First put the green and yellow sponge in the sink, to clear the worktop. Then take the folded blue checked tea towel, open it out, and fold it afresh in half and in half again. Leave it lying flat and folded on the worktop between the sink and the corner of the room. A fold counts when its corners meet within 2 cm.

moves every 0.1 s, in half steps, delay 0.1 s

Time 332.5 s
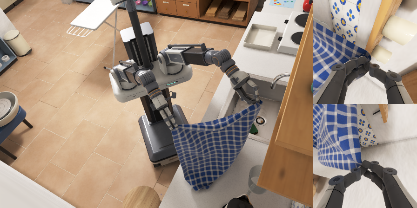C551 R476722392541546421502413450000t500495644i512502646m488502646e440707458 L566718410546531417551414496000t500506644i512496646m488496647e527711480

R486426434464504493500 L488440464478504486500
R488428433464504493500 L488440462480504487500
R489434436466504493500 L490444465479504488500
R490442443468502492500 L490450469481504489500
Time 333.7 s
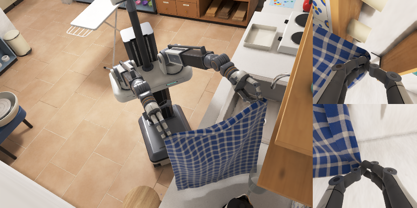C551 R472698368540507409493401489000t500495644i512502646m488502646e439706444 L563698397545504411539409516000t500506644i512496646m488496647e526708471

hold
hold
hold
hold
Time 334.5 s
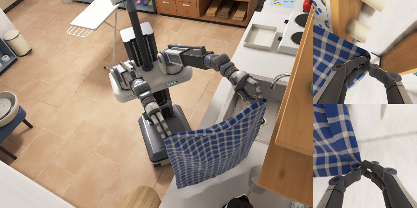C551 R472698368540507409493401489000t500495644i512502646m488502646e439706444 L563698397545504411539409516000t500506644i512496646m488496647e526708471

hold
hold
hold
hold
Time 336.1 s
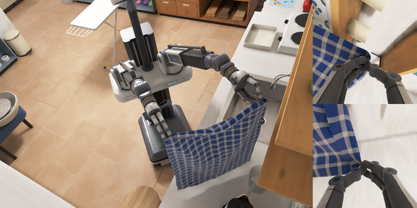C551 R472698368540507409493401489000t500495644i512502646m488502646e439706444 L563698397545504411539409516000t500506644i512496646m488496647e526708471

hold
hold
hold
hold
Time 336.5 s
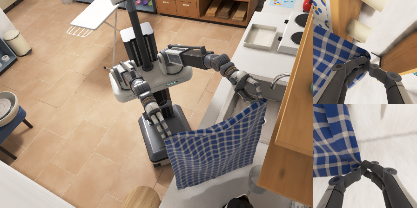C551 R472698368540507409493401489000t500495644i512502646m488502646e439706444 L563698397545504411539409516000t500506644i512496646m488496647e526708471

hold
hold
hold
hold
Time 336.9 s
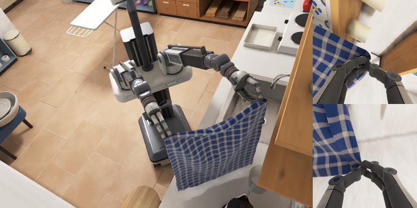C551 R472698368540507409493401489000t500495644i512502646m488502646e439706444 L563698397545504411539409516000t500506644i512496646m488496647e526708471

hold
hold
R494510519505500502500 L494508519507500503500
R489524539514500504500 L488524536515500507500
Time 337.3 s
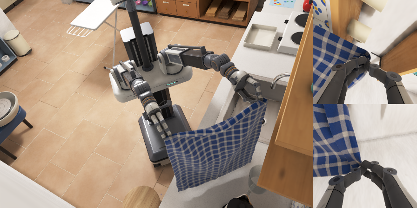C551 R472698368540507409493401489000t500495644i512502646m488502646e438706445 L563698397545504411539409515000t500506644i512496646m488496647e525708472

R484540561523498508500 L483540558524500511500
R479552572528498510500 L478554569531498514500
R477562575532498512500 L475562576535498515500
R477566575534500513500 L475564574537498516500
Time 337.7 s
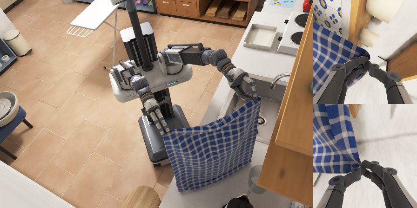C551 R470707378540522411498403475000t500495644i512502646m488502646e436706452 L560707407544520413545411502000t500506644i512496646m488496647e523707479

R478566573534500513500 L478566573535500515500
R478566573533500515500 L477566571535500515500
R477568571535500515500 L477570571534500517500
R478570569535500515500 L478568569534500517500
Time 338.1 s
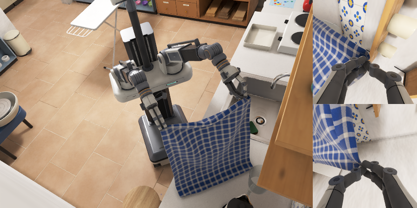C551 R465723395536548420508413452000t500495644i512502646m488502646e433708464 L555723423540548422556420479000t500506644i512496646m488496647e520708490

R479570567536500514500 L481568568535500515500
R479570567536500514500 L481568568535498515500
R479568567535498515500i500478487 L479570567534498517500
R479570567535498515500 L478572569532500517500
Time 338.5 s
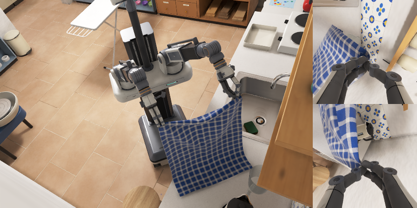C551 R461737408531567432515426434000t500496644i512502646m488502646e432710467 L551737436535567434563432464000t500506644i512496646m488496647e519710494

R479570567535500515500 L479572567533500515500
R479570567536500514500 L479570567535500515500
R479572567534500513500 L480570565534498517500
R480572565533500515500 L480572565534498517500
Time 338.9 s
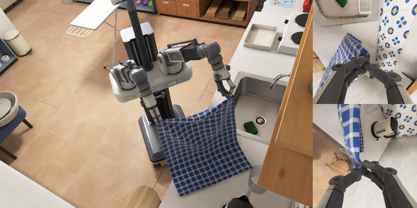C551 R456752422523584451523446419000t500496643i512502646m488502646e432715470 L546752450527584452570449450000t500506644i512496646m488496647e519715498

R480572565533500515500 L480574565532500517500
R480574565529500513500 L480574565528500515500
R480576565526500511500 L480576564525498513500
R482576564524500511500 L480576564522496514500
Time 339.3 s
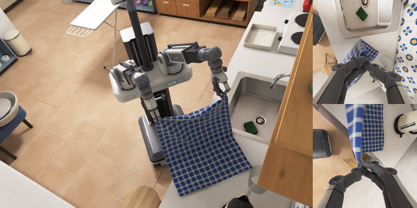C551 R451770437514595472527469409000t500496643i512502646m488503646e432726474 L542770465516595474576471441000t500506645i512496646m488496647e520726501

R481576562523500512500 L480576564520496513500
R481578562523500512500 L481576562520498513500
R480578564522500510500 L481578562520498513500
R481578562522500510500 L481578562520498513500
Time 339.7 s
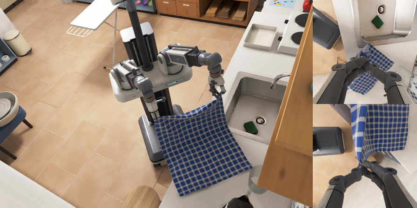C551 R448785449506599486529484405000t500497643i512502646m488503646e433736477 L538785477508599486579485440000t500507645i512496646m488497647e520735505

R481578562521500512500 L481578562521498512500
R482578560523500512500 L482578560523498512500t500472482
R480580559523500512500 L483580558522496514500
R482582555523500512500 L483582558521494516500
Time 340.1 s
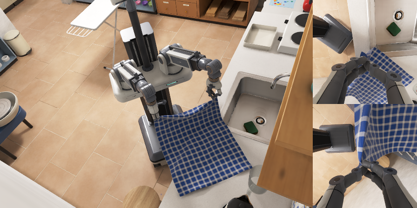C551 R444802462499600501529501404000t500497643i512502646m488503646e432749481 L534802490499600501580501440000t500507645i512497646m488497647e521749509

R484584556523500512500 L484584556521494516500
R484584554524500515500 L483584554521494516500
R483584552524500515500t500523485 L483584552523494517500
R484584550524500515500 L486584551523494517500
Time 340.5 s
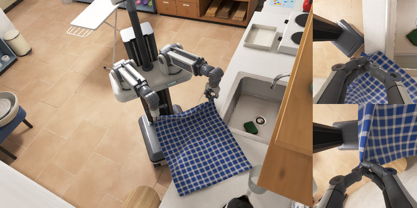C551 R440822475487597519528522406000t500498643i512502646m488503646e434768484 L530822503486597517581522446000t500507645i512497646m488497647e524768512

R486580546522500514500 L488578547521494516500
R488572541518498513500 L488570543518494513500
R490554533516500509500 L490554533515496511500
R491538525510500507500 L492540523509498509500
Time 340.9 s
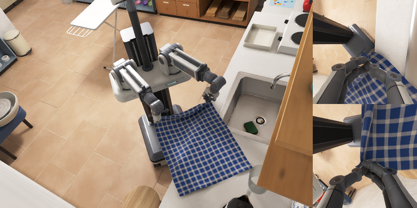C551 R437836483479592532525537410000t500498643i512502646m488503646e436780485 L527836512475592529580536453000t500507645i512497646m488497647e526779513

R496520514505500502500 L496520514
L498506505502500501500
hold
hold
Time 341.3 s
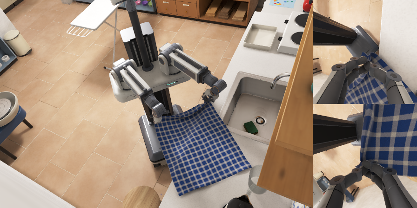C551 R436842487476590536524542412000t500498643i512502646m488503646e436785485 L526842515471590533579542456000t500507645i512497646m488497647e527785514

hold
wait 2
R498498499 L500498500
hold
hold
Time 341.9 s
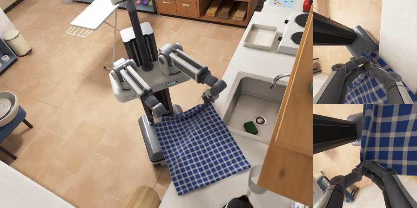C551 R436842486476590536524542412000t500498643i512502646m488503646e436785485 L526842515472590533579542456000t500507645i512497646m488497647e527785514

hold
R499484487497500497500 L498482490497502497500
R498464471494498495500 L496464474492504494500
R498442451489498491500 L495442458487508490500
R499430438484496486500 L493430447482510487500
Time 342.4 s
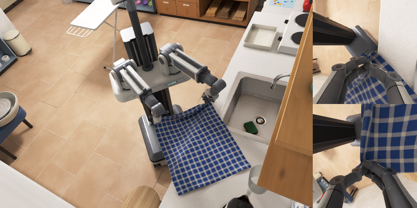C551 R436839483478591534525539412000t500498643i512502646m488503646e436782483 L526839512474591531580539453000t500507645i512497646m488497647e526782513

R498422431482496486500 L491422441481510485500
R496420430481496485500 L489420442480510487500
R492420431481496485500 L486420443480510487500
R488420433482496486500 L483420444480510487500
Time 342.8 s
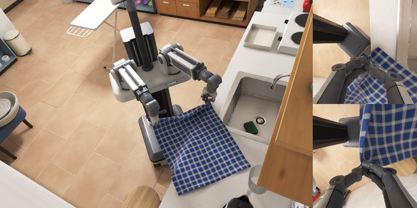C551 R436824469486596523531526408000t500498643i512502646m488503646e432768477 L525824500485597521579524444000t500507645i512497646m488497647e520768509

R485418436482496487500 L480418447478510486500
R480418436480496491500 L477418448477510488500
R477418439481496494500 L472418450476510489500
R474418440481496494500 L467418452475510491500
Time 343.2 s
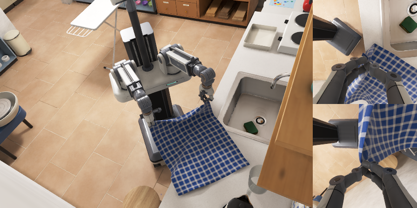C551 R433805453495600507535509407000t500497643i512501646m488503646e425750470 L521805487497600504576505435000t500506645i512497646m488497647e510750506

R471418441481496494500 L466418454475510491500
R469418442479496493500 L465418456475510491500
R466418443478496495500 L463418455475510491500
R466418443478496495500 L460418456476510489500
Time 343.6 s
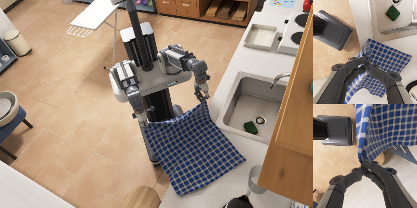C551 R427789441500600494538494408000t500497643i512501646m488503646e419736466 L514788477504599487571488430000t500506645i512496646m488497647e502738506

R467418441480494495500 L460420456476510489500
R466418443480494495500 L460420458475510491500
R464420442475496498500 L459422460470510493500
R464422444469496501500 L456422461467508496500
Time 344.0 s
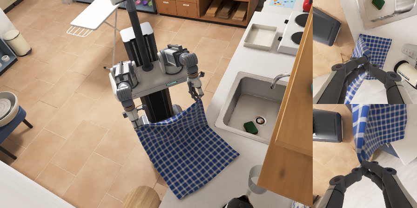C551 R421772428504598480541480411000t500497643i512501646m488503646e412723461 L506772467509595470564472429000t500506644i512496646m488497647e494727506

R464422444465494504500 L453424464463508499500
R462422443465494504500 L451424463463508499500
R462422443465494504500 L451424463461508498500
R462424443467494505500 L451424463461508498500
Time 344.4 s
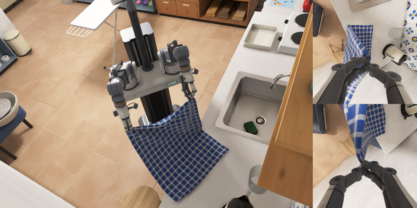C551 R414758417504592460544463418000t500497643i512501646m488503646e407716461 L498758459509586450560455434000t500506644i512496646m488496647e488721509

R462424443467494505500 L450424465461510498500
R460422443465494504500 L450424465463508499500
R459424444465494504500t500524484 L449426466463508499500
R457426444465496504500 L447428466463508499500
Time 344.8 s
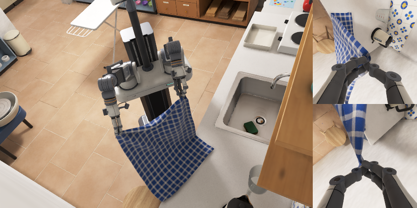C551 R406742404503580441549447431000t500497643i512501646m488503646e401708460 L487742451506570429556439445000t500506644i512496646m488496647e481717513

R458426442465496509500 L442428468463508505500
R456428441466496511500 L437428470464506512500
R454430440467496516500 L433430472465506519500
R454432442468496518500 L431432473465506524500
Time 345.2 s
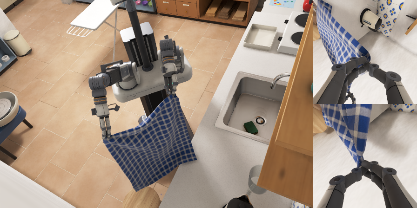C551 R397727391502564424554435446000t500497643i512501646m488503646e395703458 L475727443501550413556428459000t500506644i512496646m488497647e475714514

R456438445470496517500 L434438477467506525500
R460444452473496516500 L441444480472504523500
R469454462479498513500 L454456486477504518500
R476466474485498509500 L467468490483504514500
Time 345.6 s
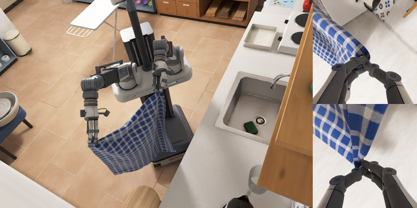C551 R387713378497546411564433463000t500497643i512501646m488503646e388700452 L460713437491527404568431474000t500505644i512496647m488497647e467714513

R490480489491500505500 L482482496
R496492498495500502500
hold
hold
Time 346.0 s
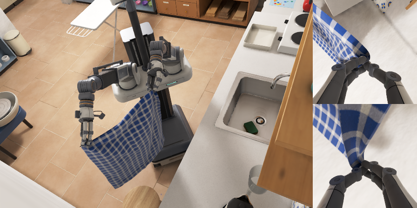C551 R385710375496541409566433467000t500497643i512501646m488503646e387700451 L457710436488521403571433477000t500505644i512496647m488497647e466714513

hold
hold
R503498503
L503498503
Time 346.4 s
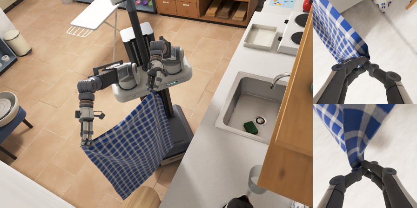C551 R385710375496541409566433467000t500497643i512501646m488503646e387700451 L457710436488521403571433477000t500505644i512496647m488497647e466714513

R503496503
hold
hold
hold
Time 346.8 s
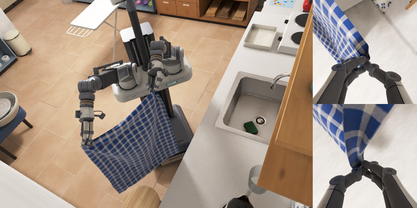C551 R385710375496541409566433467000t500497643i512501646m488503646e388700451 L457710436488521403571433477000t500505644i512496647m488497647e466714513

hold
R510514507506498501500 L506514511506498501500
R524534511517496501500 L513534519515496500500
R538558513528494501500 L525558528528494501500
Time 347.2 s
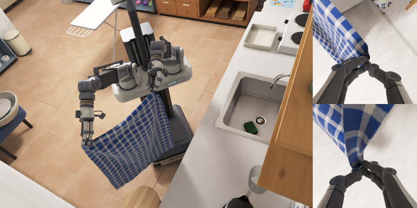C551 R386712376497544410567434466000t500497643i512501646m488503646e389700451 L458712437489524404571434475000t500505644i512496647m488497647e467715514

R548572515534492502500 L530574535537494501500
R553582515539492502500 L531582538541492501500
R554582516539490502500 L531582538542492499500
R554582517540490503500 L531582538542492499500
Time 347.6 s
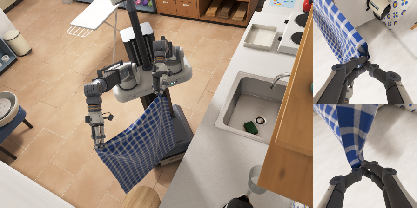C551 R395726378500561421569443456000t500497643i512501645m488503646e394703447 L463726443493544411573441465000t500505644i512496646m488497647e469717516

R554584517540490503500 L531582538542492499500
R554582516540492503500 L531582538542492499500
R554584516539492500500 L531584538542492499500
R552582517539492500500 L532584536541492501500
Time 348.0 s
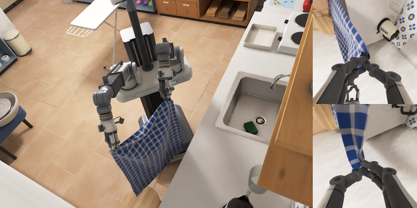C551 R406744382503581441573458446000t500498643i512501645m488503646e402708439 L469744451497568427575453453000t500505644i512496646m488497647e472719514

R551584518539490502500 L532582536541492501500
R553584519533490504500 L531582538539492502500
R552584521525492502500 L531584538536492503500
R549584522519494502500t500520486i500482489 L533586539534494502500
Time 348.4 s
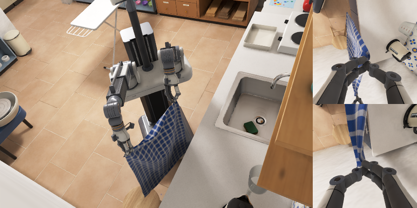C551 R418765386504594466578476442000t500500642i512497644m488502646e412719429 L477765460500587451578470445000t500506644i512496646m488497647e477728509

R550584525514494502500i500483490 L533584539533494504500
R551586527514492504500 L532584541531494503500
R551584527514492504500 L530584540531494503500
R549584526514494502500 L530584540531494503500
